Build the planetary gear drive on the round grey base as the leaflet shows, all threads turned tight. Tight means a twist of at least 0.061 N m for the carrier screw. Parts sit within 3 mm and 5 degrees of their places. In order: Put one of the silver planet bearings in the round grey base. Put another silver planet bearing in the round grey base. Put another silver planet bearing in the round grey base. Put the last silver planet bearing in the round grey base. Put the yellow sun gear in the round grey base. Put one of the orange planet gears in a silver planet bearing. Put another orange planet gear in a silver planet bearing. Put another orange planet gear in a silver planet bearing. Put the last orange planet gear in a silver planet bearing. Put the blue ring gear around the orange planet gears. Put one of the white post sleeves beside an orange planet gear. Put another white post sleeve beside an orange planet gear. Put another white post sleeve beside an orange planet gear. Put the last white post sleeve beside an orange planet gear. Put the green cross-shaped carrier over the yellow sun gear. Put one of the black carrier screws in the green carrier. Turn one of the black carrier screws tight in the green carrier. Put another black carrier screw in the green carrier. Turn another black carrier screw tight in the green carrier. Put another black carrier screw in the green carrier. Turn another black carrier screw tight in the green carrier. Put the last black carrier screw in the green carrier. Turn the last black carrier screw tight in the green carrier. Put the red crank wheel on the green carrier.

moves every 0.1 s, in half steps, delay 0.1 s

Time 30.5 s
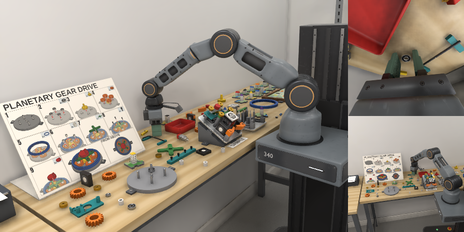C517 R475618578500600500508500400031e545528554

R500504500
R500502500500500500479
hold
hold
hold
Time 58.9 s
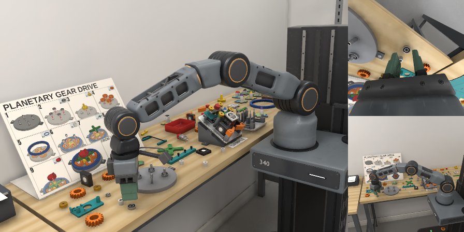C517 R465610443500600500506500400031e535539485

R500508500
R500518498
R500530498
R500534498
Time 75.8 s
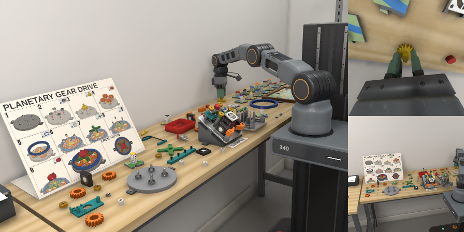C517 R557612694500600500468500405024e592550618

R500506500
hold
hold
R500500500500500500476
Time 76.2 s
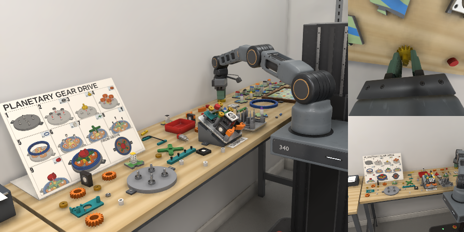C517 R557614694500600500468500405024e592550618

hold
hold
hold
hold
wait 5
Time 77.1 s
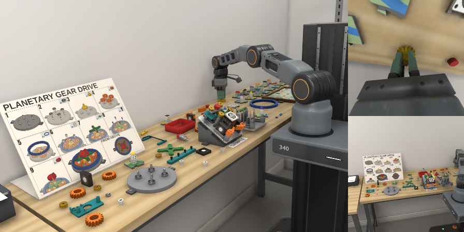C517 R557614694500600500468500405013e592550618

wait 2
R500494500
R500488500
R500476500
R498462498
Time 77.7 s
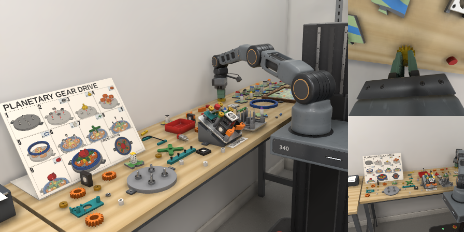C517 R557613694500600500468500405012e592550618

R496436489
R492420474
R484428447
R478450422
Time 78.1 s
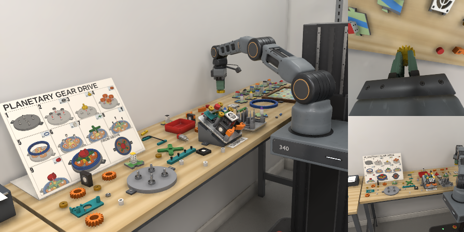C517 R556599690500600500468500405012e592542615

R472472405
R473488401
R473494403
R473496411
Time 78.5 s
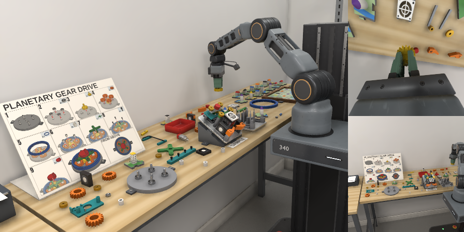C517 R550593670500600500468500405012e592522602

R480496432
R488498458
R495500481
hold
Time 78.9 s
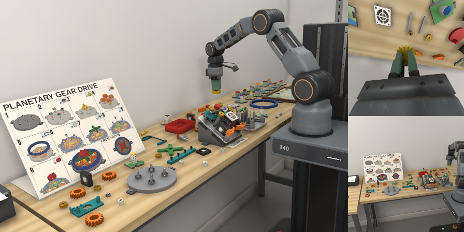C517 R547593657500600500468500405012e592514593

R500500500
hold
hold
B506500501
B517500502
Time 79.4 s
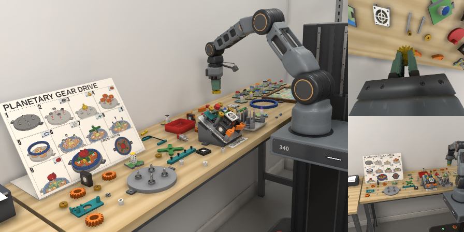C517 R547593656500600500468500405012e592514592

B529500503
B540500504
B549500505
B557500506
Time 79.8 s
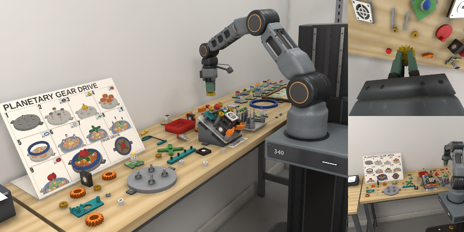C517 R537593645500600499468499405012e585514584

B562501507
B564501507
B564500505
B562500503
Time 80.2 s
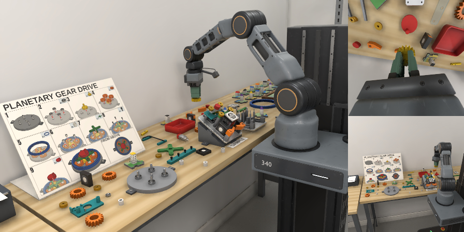C517 R517593623500600500470500404012e567514563

B557500504
B550500505
B542500504
B531500503
